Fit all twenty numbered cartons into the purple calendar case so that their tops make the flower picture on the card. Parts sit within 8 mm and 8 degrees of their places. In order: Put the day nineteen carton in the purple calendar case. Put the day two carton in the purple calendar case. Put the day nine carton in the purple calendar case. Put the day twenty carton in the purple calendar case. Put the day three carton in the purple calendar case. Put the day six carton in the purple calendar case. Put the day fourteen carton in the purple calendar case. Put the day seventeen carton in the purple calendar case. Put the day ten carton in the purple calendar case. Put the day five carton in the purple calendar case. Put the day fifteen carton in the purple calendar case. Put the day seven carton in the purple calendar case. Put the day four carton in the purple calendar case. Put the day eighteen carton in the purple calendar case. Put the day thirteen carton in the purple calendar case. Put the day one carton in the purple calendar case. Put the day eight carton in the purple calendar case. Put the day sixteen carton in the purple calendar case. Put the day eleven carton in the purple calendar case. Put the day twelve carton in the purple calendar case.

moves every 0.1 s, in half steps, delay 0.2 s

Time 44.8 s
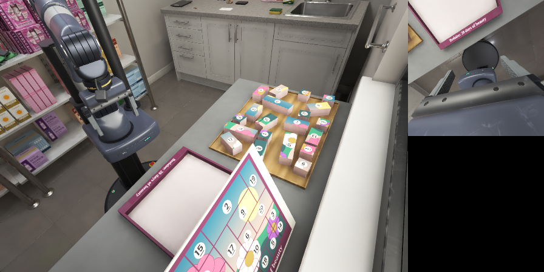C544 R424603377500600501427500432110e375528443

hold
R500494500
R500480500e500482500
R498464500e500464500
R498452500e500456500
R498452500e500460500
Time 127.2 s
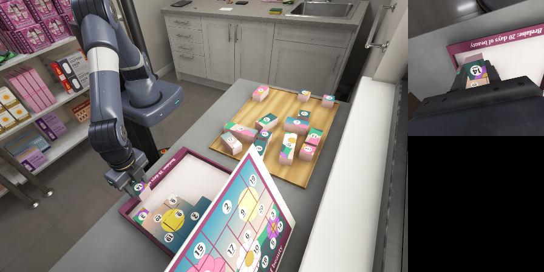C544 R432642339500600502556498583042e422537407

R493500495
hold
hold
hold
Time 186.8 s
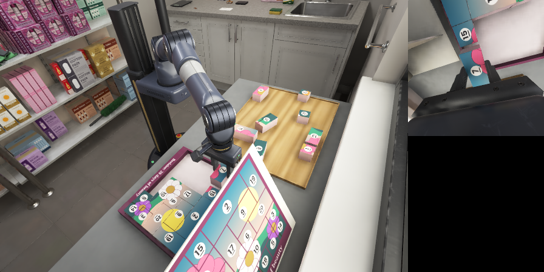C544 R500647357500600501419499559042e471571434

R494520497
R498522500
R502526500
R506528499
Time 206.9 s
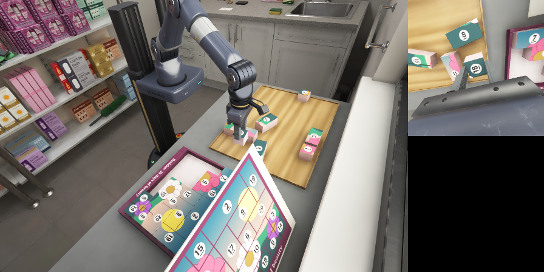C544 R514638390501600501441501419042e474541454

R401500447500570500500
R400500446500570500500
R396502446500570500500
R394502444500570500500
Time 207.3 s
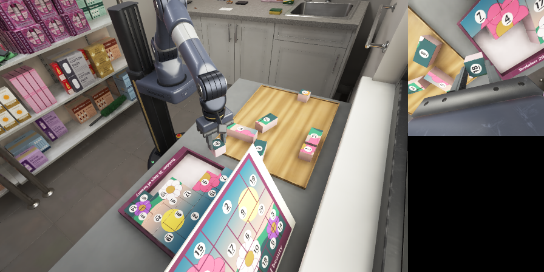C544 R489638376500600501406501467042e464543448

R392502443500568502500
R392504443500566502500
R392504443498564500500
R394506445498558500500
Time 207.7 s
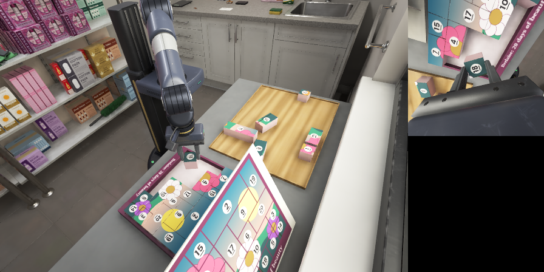C544 R466639364500600501402500519042e453549441

R399508448500552500500
R425508461500538502500
R446506473500526502500
R474502487
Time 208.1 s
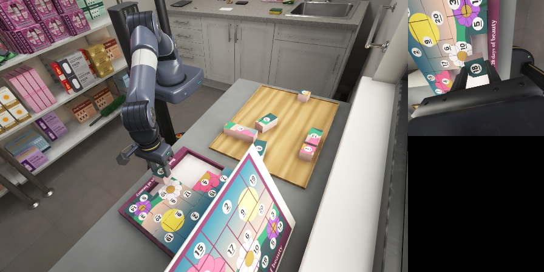C544 R445641353500600501416500554042e443559434

hold
R502498502498500500500
hold
hold
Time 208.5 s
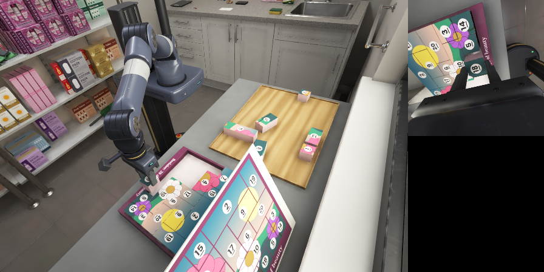C544 R441642351500600501419500559042e441561432

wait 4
R503496505
hold
R502498502
hold
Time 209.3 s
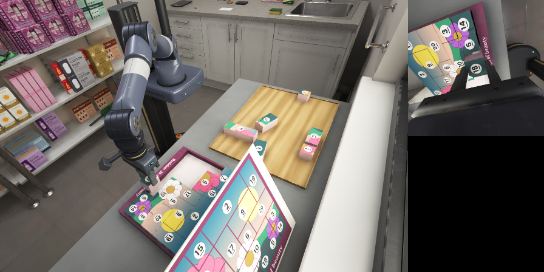C544 R442641351500600500419500559042e441560433

hold
R499504504
R497512506502502500500
R497516506
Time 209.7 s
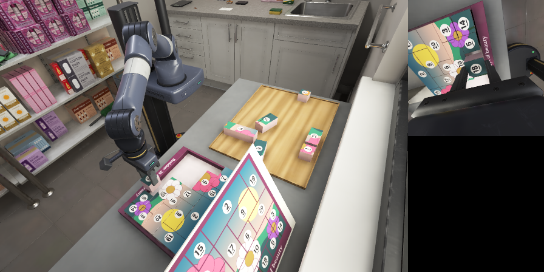C544 R442642351500600500419500559042e441560433

R500518502
R502520498
R505520497
R503520496
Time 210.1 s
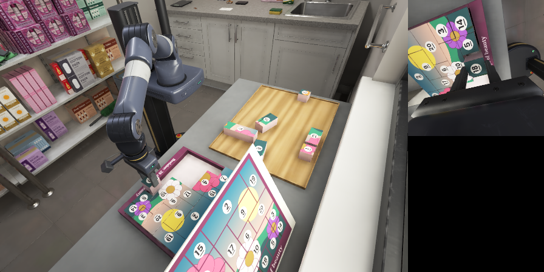C544 R442646352500600501420499559042e441563432

R500520500
R498520502
R498516500
hold
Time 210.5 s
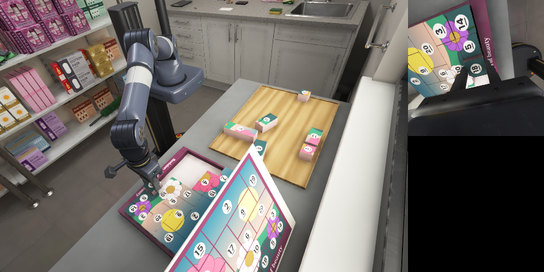C544 R442651351500600501420499559042e442566430

hold
R500498502
hold
R500498502498500500510
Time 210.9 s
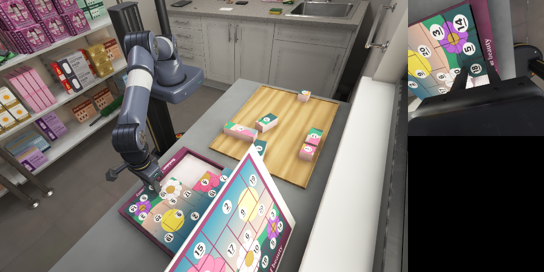C544 R442653350500600501420499559042e441567430

R500498502498500500506
hold
hold
hold
hold
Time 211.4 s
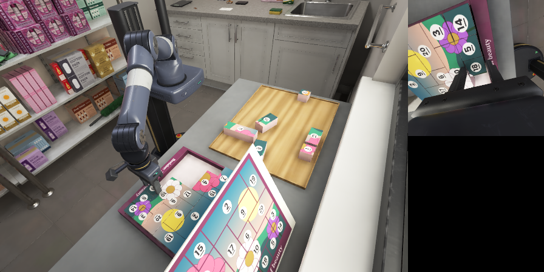C544 R442653350500600501420500559048e441566430

R511480506500498502500
R527466509500494502500
R562462519496486501500
R593472528493478503465
R614478534491470505500
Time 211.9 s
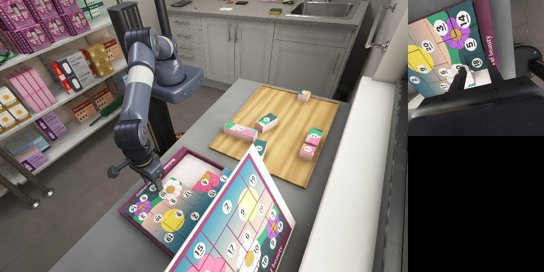C544 R448647352499600500417500555048e445561432

R616486534491468505500
R622490535489466504500
R624492535489464504500
R622494535489462502500
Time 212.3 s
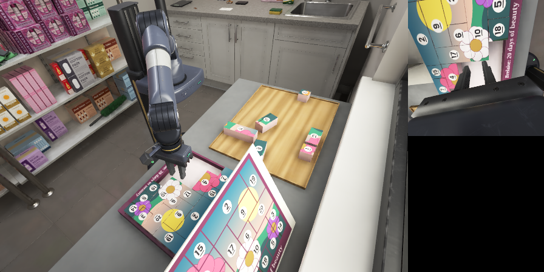C544 R474644359497600492406500534016e458552439

R622496535488460502500
R622496535486460500500
R624496535486458500500
R622498535486458500500
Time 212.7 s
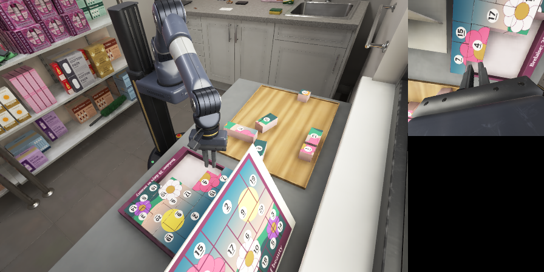C544 R497644365498599483400499509013e471548446

R622498535486458498500
R626498536487458496500
R624498535489458494500
R626500536489456494500
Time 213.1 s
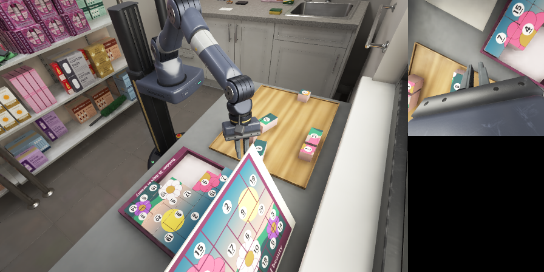C544 R528644373507596473404499473013e482549452

R626502536487458494500
R624500535487460492500
R627500538490460490500
R624502535491462490500
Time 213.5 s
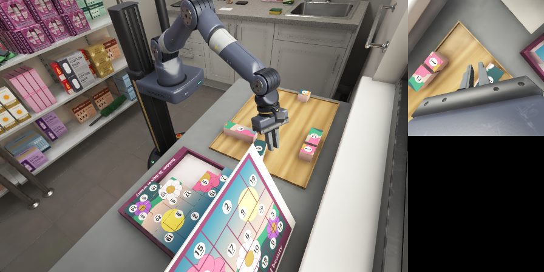C544 R556644380520593468417499444013e493554456

R624504535491464490500
R622506535491468490500
R616506532493470491500
R591506526497478493500
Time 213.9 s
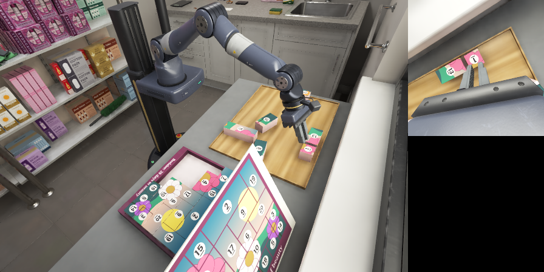C544 R584645388534589470435500424013e504565459

R562506519497486495500
R529502509499492496500
hold
hold
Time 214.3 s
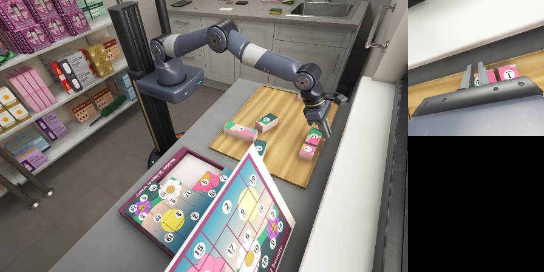C544 R598647392540587473444500417013e510577459

hold
hold
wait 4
R496498499
hold
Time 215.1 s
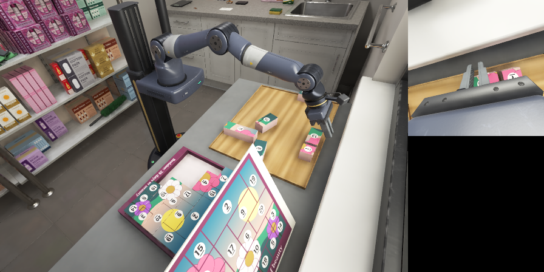C544 R598647391542587473445501417013e510577459

hold
R498498500
hold
R498500500
R498512502
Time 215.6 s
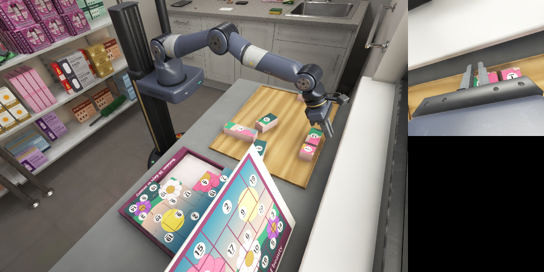C544 R598647391542587473445501417013e510577459

R500524502498502502500
R500530502
R498528502500500500500
R496522499
